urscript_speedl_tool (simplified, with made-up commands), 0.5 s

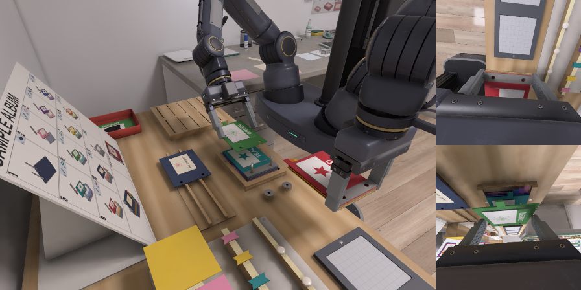R 43 331 563, 33 72 -62, 87 2 49, 89. L 217 298 300, 0 100 0, -88 0 -47, 90. Base. Camera 413, -1 56 83, 100 2 0

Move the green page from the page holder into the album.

right: speedl(in_tool([-0.012, 0.000, 0.015, 0.01, -0.05, 0.05]), a=5)
right: rq_move(60)
left: speedl(in_tool([0.000, 0.000, 0.000, 0.00, 0.00, 0.00]), a=5)
left: rq_move(60)
set_base([0.000, 0.000, 0.000])
